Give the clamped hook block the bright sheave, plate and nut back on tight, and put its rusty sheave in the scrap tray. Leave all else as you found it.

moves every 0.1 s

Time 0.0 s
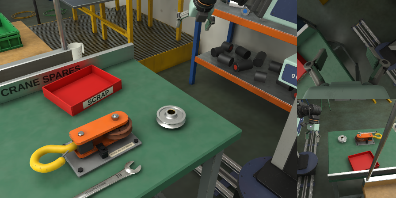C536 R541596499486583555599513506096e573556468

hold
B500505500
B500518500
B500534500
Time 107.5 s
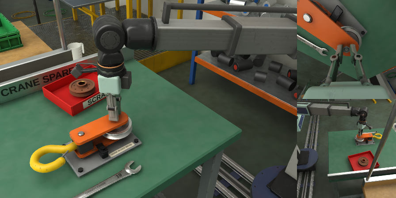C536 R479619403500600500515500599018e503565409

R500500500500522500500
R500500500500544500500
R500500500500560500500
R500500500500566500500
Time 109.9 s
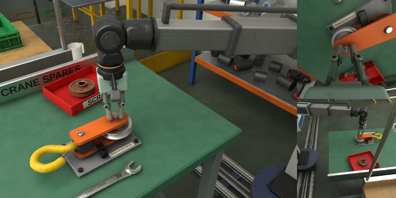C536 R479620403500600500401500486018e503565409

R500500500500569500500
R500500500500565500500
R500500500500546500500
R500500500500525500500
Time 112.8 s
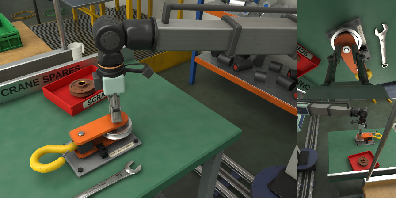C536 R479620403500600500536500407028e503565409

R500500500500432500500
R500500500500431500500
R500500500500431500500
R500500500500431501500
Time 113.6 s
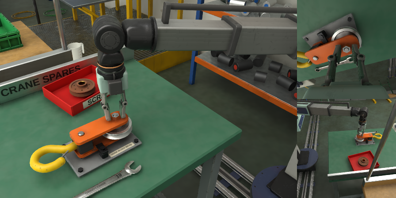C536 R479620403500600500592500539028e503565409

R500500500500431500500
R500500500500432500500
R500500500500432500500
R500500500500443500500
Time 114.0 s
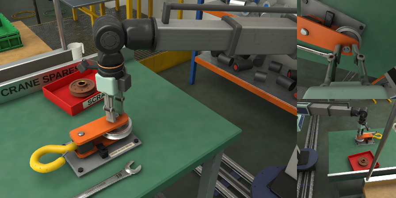C536 R479620403500600500536500593028e503565409

R500500500500464500500
hold
hold
R500500500500499500481
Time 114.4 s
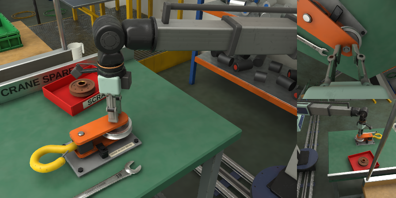C536 R479620403500600500515500599028e503565409

hold
hold
hold
hold
hold
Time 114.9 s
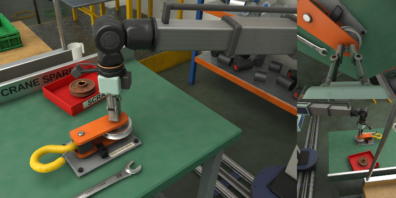C536 R479620403500600500515500599018e503565409

R500500500500513500500
R500500500500534500500
R500500500500553500500
R500500500500563500500
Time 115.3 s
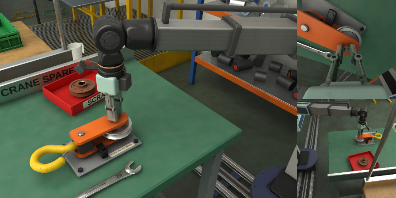C536 R479620403500600500544500590018e503565409

R500500500500567500500
R500500500500569500500
R500500500500569500500
R500500500500569500500
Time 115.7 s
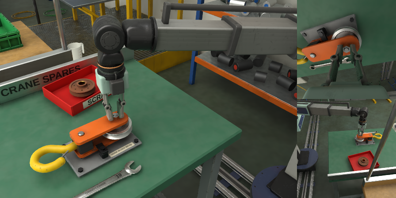C536 R479620403500600500595500531018e503565409

R500500500500569500500
R500500500500569500500
R500500500500569500500
R500500500500569500500
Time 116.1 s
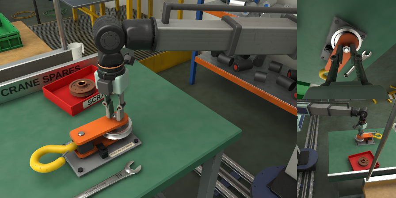C536 R479620403500600500588500453018e503565409

R500500500500569500500
R500500500500569500500
R500500500500569500500
R500500500500568500500
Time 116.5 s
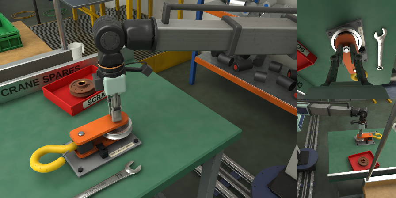C536 R479620403500600500527500404018e503565409

R500500500500568500500
R500500500500569500500
R500500500500569500500
R500500500500569500500
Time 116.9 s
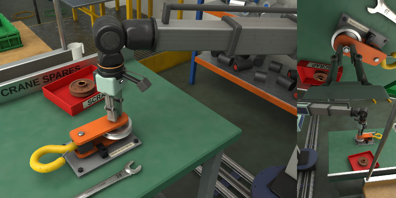C536 R479620403500600500450500413018e503565409

R500500500500569500500
R500500500500569500500
R500500500500569500500
R500500500500569500500
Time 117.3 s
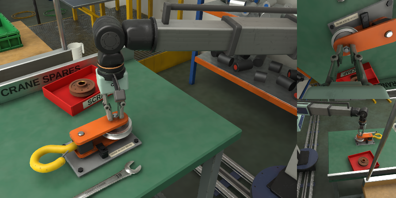C536 R479620403500600500403500476018e503565409

R500500500500569500500
R500500500500569500500
R500500500500557500500
R500500500500535500500
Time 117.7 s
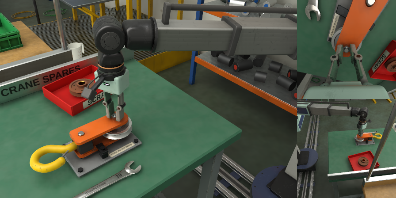C536 R479620403500600500414500551018e503565409

hold
hold
hold
hold
R500500500500500500510
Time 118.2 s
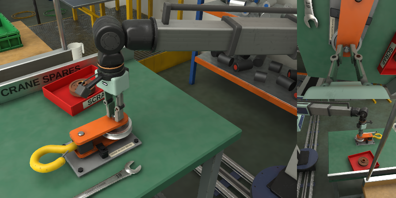C536 R479620403500600500422500562018e503565409

hold
hold
hold
R500500500500497500500
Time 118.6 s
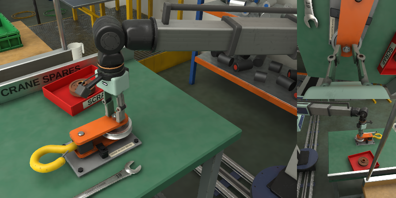C536 R479620403500600500422500562028e503565409

R500500500500479500500
R500500500500459500500
R500500500500444500500
R500500500500438500500
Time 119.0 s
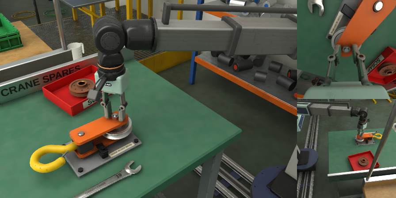C536 R479620403500600500402500521028e503565409

R500500500500436500500
R500500500500435500500
R500500500500435500500
R500500500500435500500
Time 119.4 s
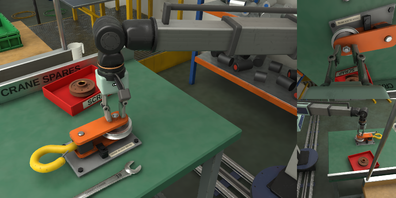C536 R479620403500600500415500448028e503565409

R500500500500435500500
R500500500500435500500
R500500500500435500500
R500500500500435500500
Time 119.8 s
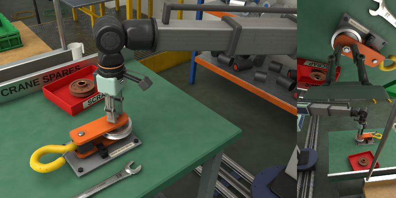C536 R479620403500600500465500406028e503565409

R500500500500435500500
R500500500500435500500
R500500500500435500500
R500500500500435500500
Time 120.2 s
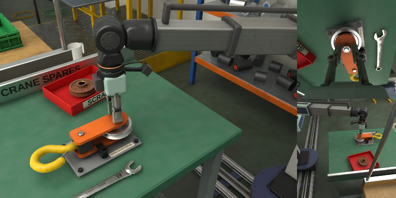C536 R479620403500600500540500408028e503565409

R500500500500435500500
R500500500500435500500
R500500500500435500500
R500500500500435500500
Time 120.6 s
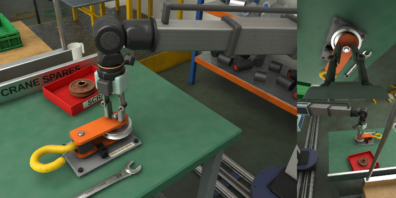C536 R479620403500600500595500470028e503565409

R500500500500435501500
R500500500500438501500
R500500500500456500500
R500500500500476500500
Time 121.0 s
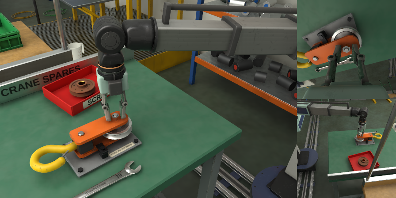C536 R479620403500600500595500533028e503565409

hold
R500500500500498500481
hold
hold
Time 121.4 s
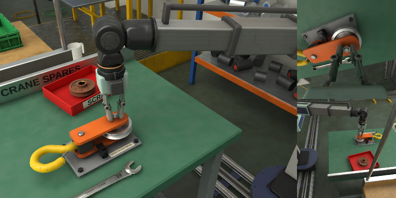C536 R479620403500600500593500536018e503565409

hold
R500500500500504500500
R500500500500523500500
R500500500500545500500
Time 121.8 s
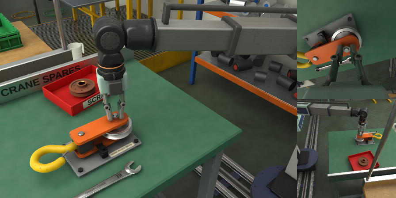C536 R479620403500600500597500523018e503565409

R500500500500561500500
R500500500500567500500
R500500500500569500500
R500500500500570500500
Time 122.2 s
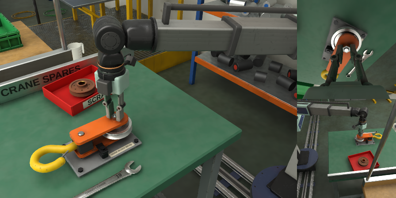C536 R479620403500600500586500448018e503565409

R500500500500570500500
R500500500500570500500
R500500500500570500500
R500500500500571500500
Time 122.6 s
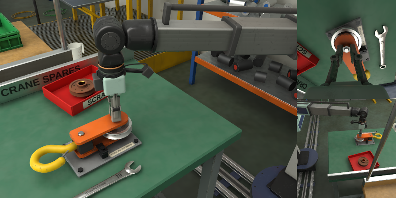C536 R479620403500600500521500402018e503566409

R500500500500571500500
R500500500500570500500
R500500500500570500500
R500500500500570500500
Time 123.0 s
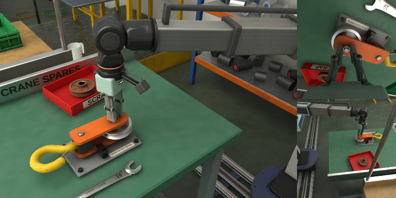C536 R479620403500600500451500413018e503566409

R500500500500570500500
R500500500500570500500
R500500500500571500500
R500500500500569500500
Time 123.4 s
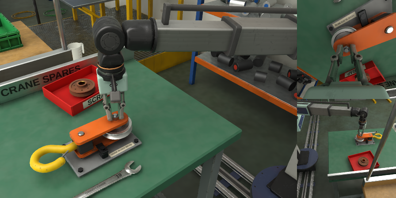C536 R479620403500600500401500487018e503566409

R500500500500559500500
R500500500500548500500
R500500500500537500500
R500500500500529500500
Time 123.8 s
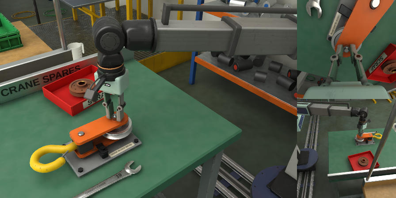C536 R479620403500600500409500541018e503566409

R500500500500523500500
R500500500500520500500
R500500500500518500500
R500500500500516500500
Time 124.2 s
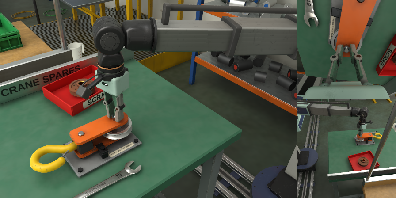C536 R479620403500600500421500561018e503566409

R500500500500515500500
R500500500500516501500
R500500500500516501500
R500500500500516500500
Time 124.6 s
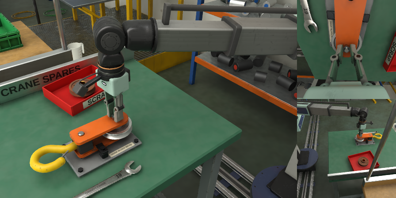C536 R479620403500600500432500573018e503566409

R500500500500513500500
R500500500500510500500
R500500500500497500500
hold
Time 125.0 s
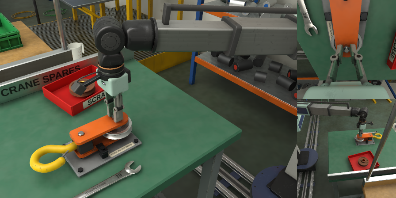C536 R479620403500600500436500576018e503566409

hold
hold
hold
R500500500500500500514
hold
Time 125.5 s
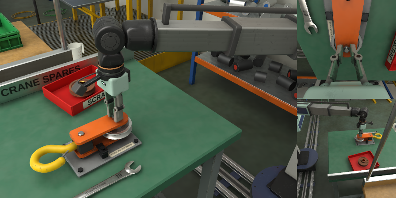C536 R479620403500600500434500575018e503566409

hold
hold
hold
hold
R500496500
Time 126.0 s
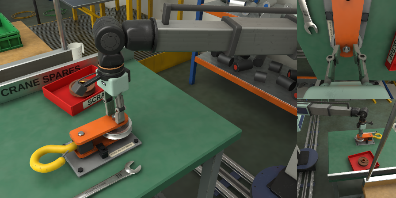C536 R479620403500600500434500575032e503566409

R500489500
R501479500500500501500
R502471501499500503500
R506467501499500506538
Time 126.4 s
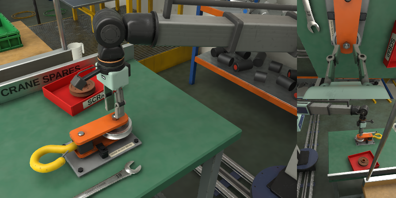C536 R479615403499600500434499575032e504561409

R511467503497500511500
R515470503496500516500
R518474504496500519500
R519476504496500520500
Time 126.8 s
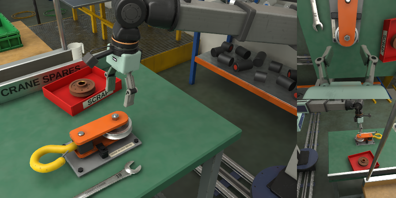C536 R483604404483598496434492575070e517552412

R519478504496500520500
R519478505495500520500
R519478505495500520500
R518480504495500519500
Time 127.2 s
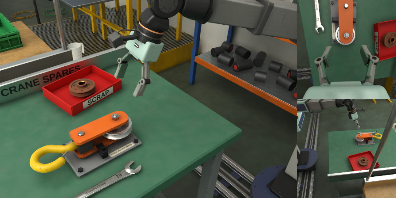C536 R490596406461591491438481576070e536550417

R516482503496500517500
R512486503497500513500
hold
hold
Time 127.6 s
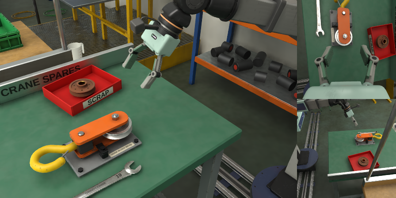C536 R494591407446583487441474577070e549550420

hold
R500500500
hold
hold
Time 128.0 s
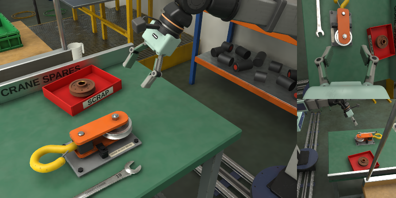C536 R494591407446583487442474577070e549550420

hold
hold
hold
hold
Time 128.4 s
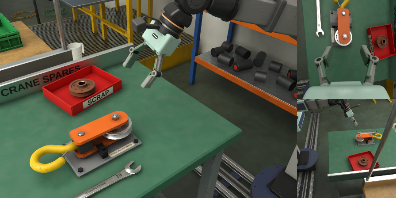C536 R495591407446583487442474577070e549550420

done
